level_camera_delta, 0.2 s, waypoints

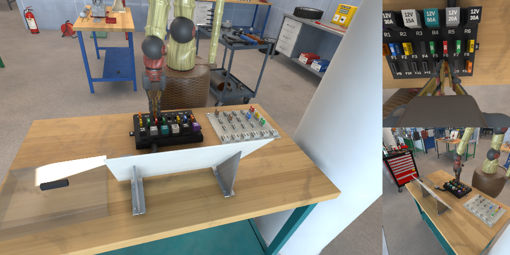R -117 532 780, 0 100 -1, -96 -1 -26, 8. Camera 606, 5 61 79, 100 -9 0

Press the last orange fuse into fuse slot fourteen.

R500502499500500500492
